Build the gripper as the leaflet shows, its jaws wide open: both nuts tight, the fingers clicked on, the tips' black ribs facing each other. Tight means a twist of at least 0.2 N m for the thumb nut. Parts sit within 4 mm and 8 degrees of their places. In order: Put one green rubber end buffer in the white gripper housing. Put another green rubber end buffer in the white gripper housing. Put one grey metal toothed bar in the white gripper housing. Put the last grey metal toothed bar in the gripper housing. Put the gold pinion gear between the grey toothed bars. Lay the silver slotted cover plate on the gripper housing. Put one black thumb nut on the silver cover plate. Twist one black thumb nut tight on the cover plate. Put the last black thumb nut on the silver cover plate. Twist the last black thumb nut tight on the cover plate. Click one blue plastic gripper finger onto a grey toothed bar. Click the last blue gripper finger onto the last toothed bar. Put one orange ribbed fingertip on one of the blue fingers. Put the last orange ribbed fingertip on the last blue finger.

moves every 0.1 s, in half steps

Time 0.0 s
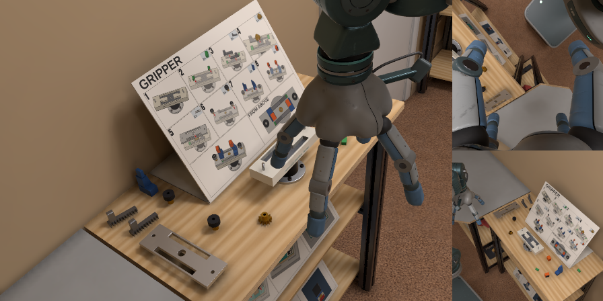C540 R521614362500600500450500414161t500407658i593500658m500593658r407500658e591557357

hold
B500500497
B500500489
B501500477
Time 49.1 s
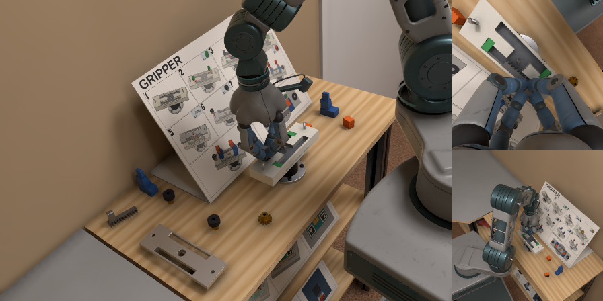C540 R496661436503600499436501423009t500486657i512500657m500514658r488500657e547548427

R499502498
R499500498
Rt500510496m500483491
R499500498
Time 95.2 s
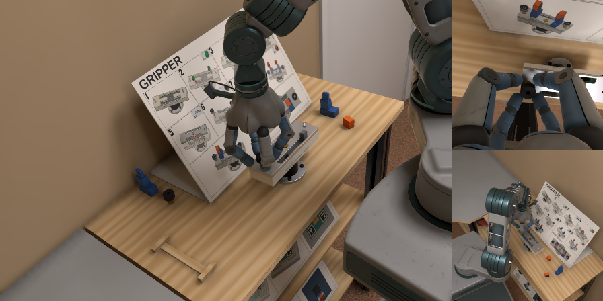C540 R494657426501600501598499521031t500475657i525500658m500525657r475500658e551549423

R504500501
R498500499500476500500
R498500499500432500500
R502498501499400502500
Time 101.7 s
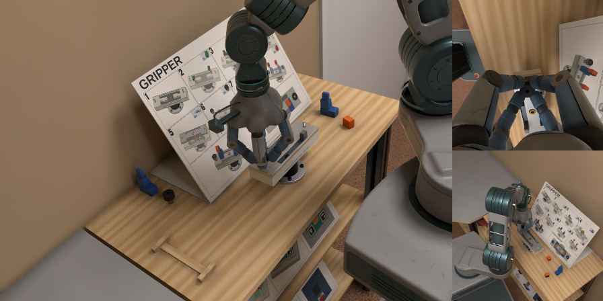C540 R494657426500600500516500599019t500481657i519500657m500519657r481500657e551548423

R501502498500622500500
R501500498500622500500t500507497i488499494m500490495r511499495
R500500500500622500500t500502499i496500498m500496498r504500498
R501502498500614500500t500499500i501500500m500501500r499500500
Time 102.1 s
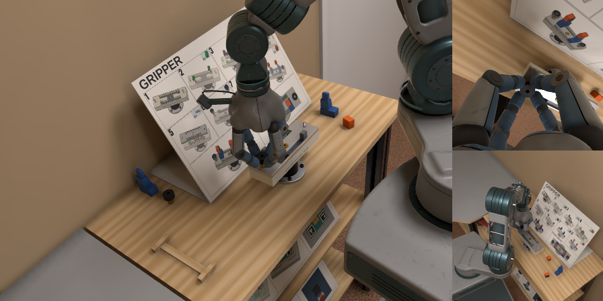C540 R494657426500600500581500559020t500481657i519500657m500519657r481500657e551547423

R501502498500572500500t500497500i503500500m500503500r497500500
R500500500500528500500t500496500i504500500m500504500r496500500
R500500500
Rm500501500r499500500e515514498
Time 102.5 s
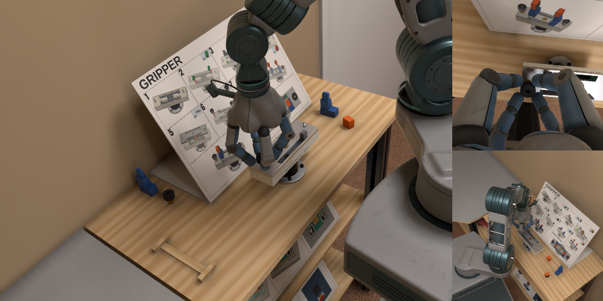C540 R494657426500600500598500519028t500477657i523500658m500523657r477500657e551547423

Rt500499500i502500500m500501500r499500500
Rt500499500
Rr499500500
R498502499500476500500m500501500
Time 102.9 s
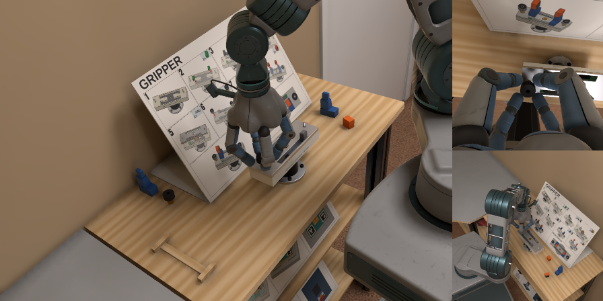C540 R494657426500600500598500519030t500475657i525500658m500524657r476500657e552549423

R502500501500432500500
R499500502500400500500
R498500501498388499500
R500500500498386499500
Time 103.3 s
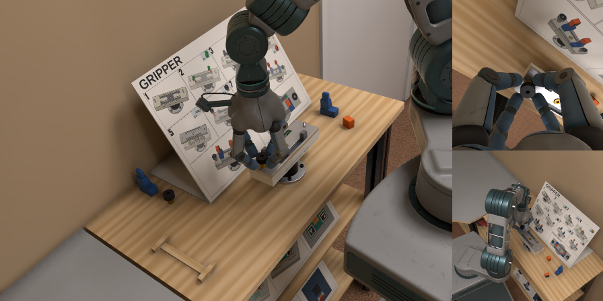C540 R494657426500600500569500573031t500475657i525500658m500525657r476500657e552549423

R500500500500386500500
R498500499500386500500
R498500499500388500500
R500500500500388500500
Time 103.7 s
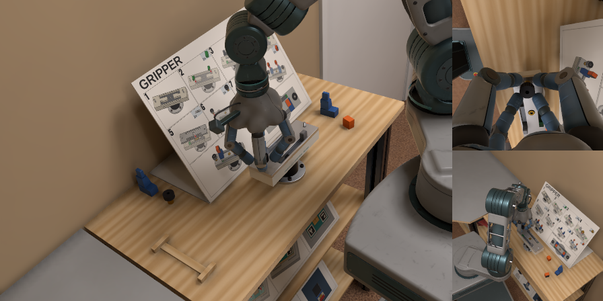C540 R494657426500600500493500600031t500475657i525500658m500525657r476500657e551549423

R500500500500386500500
R500500500500386500500
R500500500500388500500
R500500500500388500500
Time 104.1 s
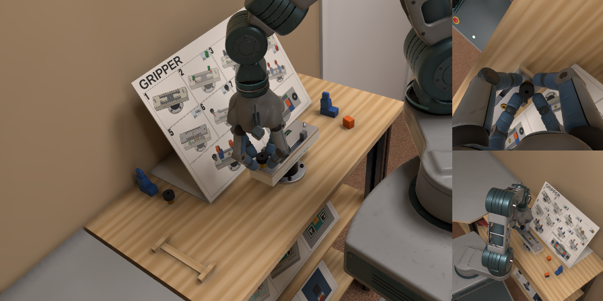C540 R494657426500600500422500563031t500475657i525500658m500525657r476500657e551548423

R500500500500386500500
R500500500500386500500
R500498500500388500500
R500498500500388500500
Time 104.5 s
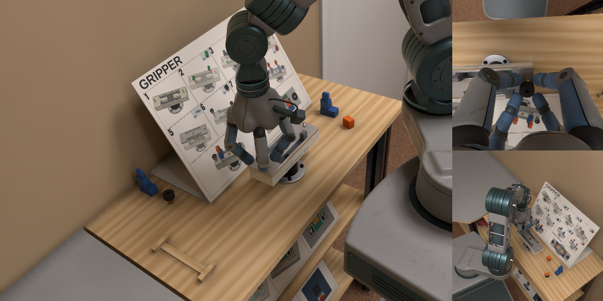C540 R494657426500600500401500485031t500475657i525500658m500525657r476500657e551548423

R500500500500386500500
R501502498502386501500
R501500498502388501500
R500500500500388500500
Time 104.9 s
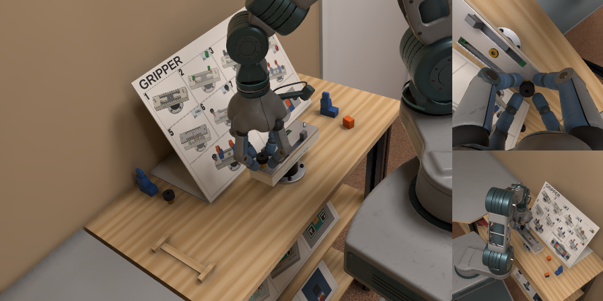C540 R494657426500600500443500418031t500475657i525500658m500525657r476500657e551548423

R500500500500386500500
R500500500500386500500
R500500500500388500500
R500500500500388500500
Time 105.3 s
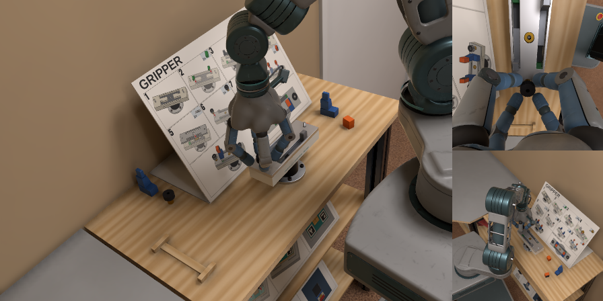C540 R494657426500600500522500402031t500475657i525500658m500525657r476500657e551548423

R500500500500386500500
R502500501502386501500t500505500i495500500m500496500r504500500
R500500500502388501500
R500500500500412500500t500505500i495500500
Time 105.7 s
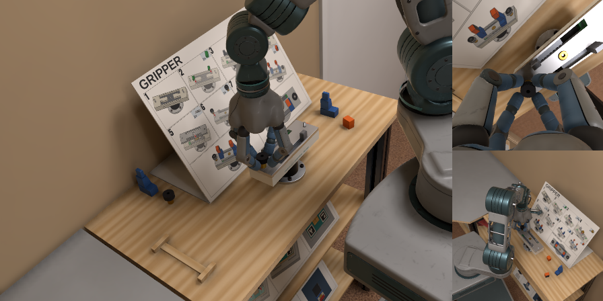C540 R494657426500600500586500450025t500479657i522500658m500522657r478500657e551547423

R500498500500456500500t500505500i499500500m500496501r504500501
R500500500500488500500t500500499m500501500r504500500
Rt500499500r505500500e508506500
R500500500t500505498i492500497m500494497r504500497
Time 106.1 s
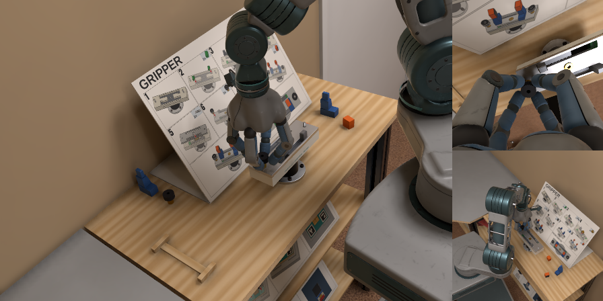C540 R494657426500600500595500468024t500480657i522500658m500522658r481500658e551548423

Rt500508497i487500495m500488495r509500495
R500500500500508500500t500508497
R500500500499548502500i488500495r510500495
R500500500499594502500i488500494
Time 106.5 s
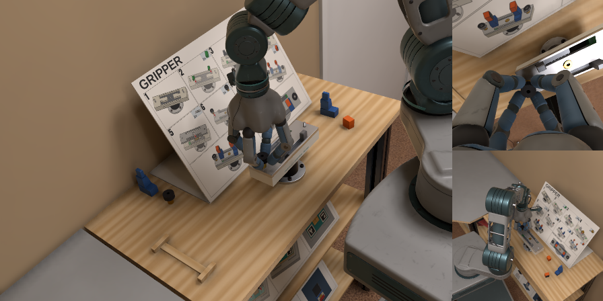C540 R494657426500600500589500455020t500482657i520500658m500521657r481500657e551548423

R500500500500618500500t500508497i487500494m500488495r511500495
R501500498500622500500t500509496i486500493m500487494r512500494
R501500498500622500500t500510495i484500492m500486493r514500493
R501500498498622499500m500486493
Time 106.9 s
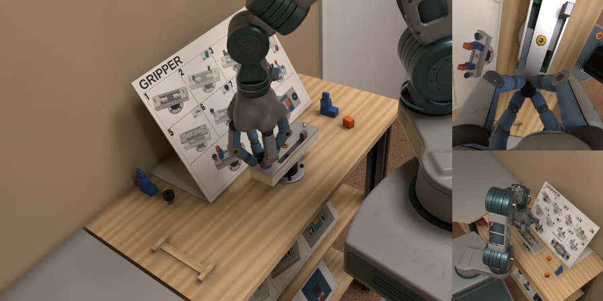C540 R494657426499600501524501403020t500482657i520500658m500520657r481500657e551547423

R501500498498622499500
R501500498500622500500
R499500498500622500500
R499500498500622500500
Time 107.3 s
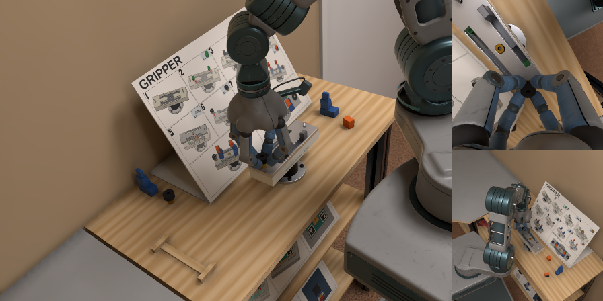C540 R494657426500600501439500420019t500482657i520500658m500520657r481500657e551547423

R499500498498622499500
R499500498498622499500
R499500498500620500500
R497500497500620500500
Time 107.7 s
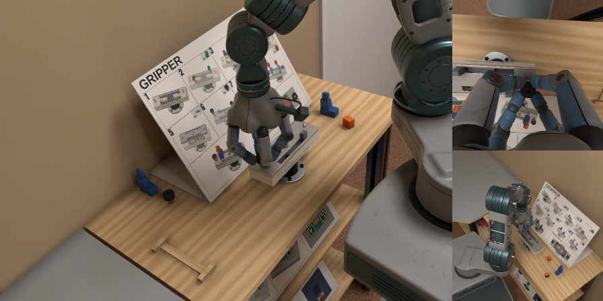C540 R494657426501600500400501496019t500482657i520500657m500520657r481500657e550547423

R497500497499622502500
R497498497499622502500
R497500497500622500500t500511495m499486493
R496500499500622500500m499486493e509512504
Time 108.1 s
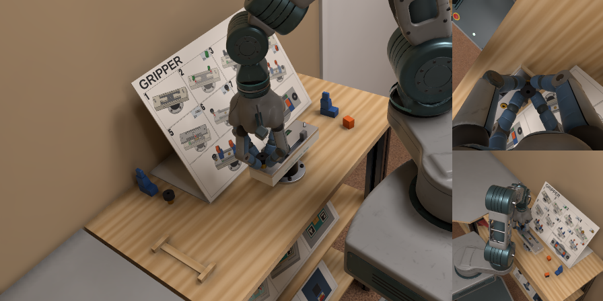C540 R495657426501600500434500575019t500482657i520500657m500520657r481500657e550546422

R496500499499622502500m499486493
R498498499499622502500m498486494
R496500499500622500500m498486493
R498500499500622500500m498485493
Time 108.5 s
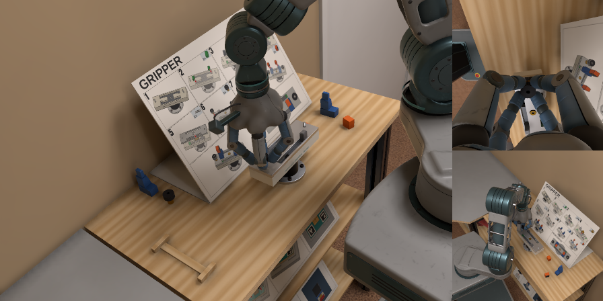C540 R494657426501600500516500599019t500482657i519500657m500520657r481500657e551548423

R498500499501622502500m498485493
R498500501500622500500t500508497i488500495m499489495r510500495
R498500499500622500500t500503499i496500499m499496499r504500499
R500500500500614500500t500499500i501500500m500501500r499500500
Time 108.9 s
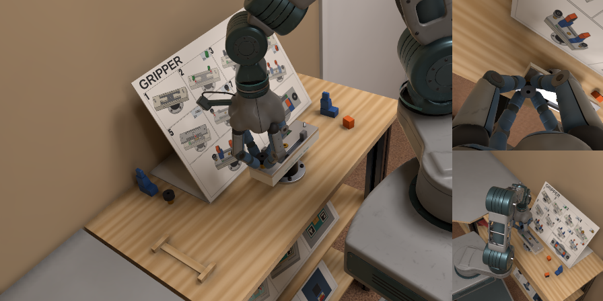C540 R494657426500600500587500550020t500482657i520500658m500521657r481500657e550547423

R500500500500572500500t500497500i503500500m500503500r497500500
R500500500500528500500t500496499i504500499m500504499r495500499
hold
Rt500497500m500502500r498500500
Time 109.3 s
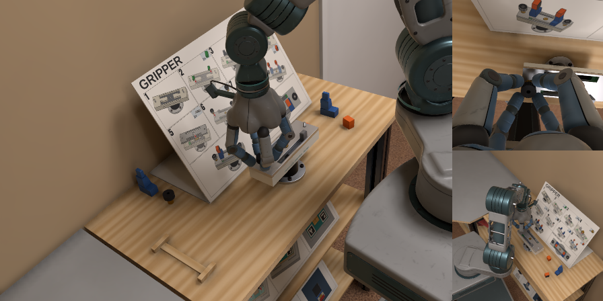C540 R494657426500600500598500519028t500478657i524500657m500524657r477500657e550547423

Rm500500501r499500500
R500500500500476500500t500498501r499500501
R500500500500432500500
R500500500500400500500
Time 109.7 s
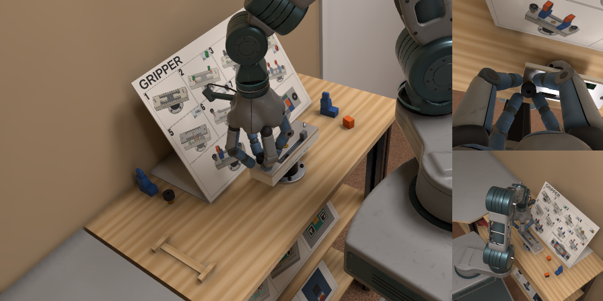C540 R494657426500600500592500540030t500476657i525500657m500525658r475500657e550547423

R500500500500388500500
R500500500500386500500
R500498500500386500500
R500498500500386500500
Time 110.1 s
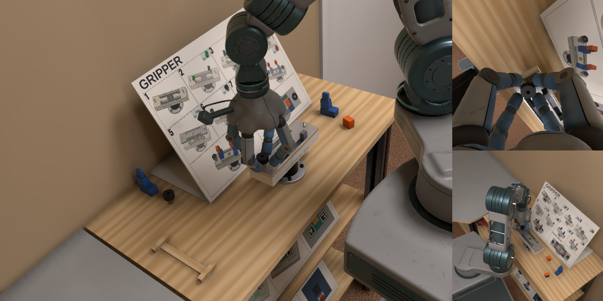C540 R494657426500600500543500590030t500475658i525500657m500525658r475500658e550547423

R500500500500386500500
R500500500500388500500
R500500500500388500500
R500500500500386500500
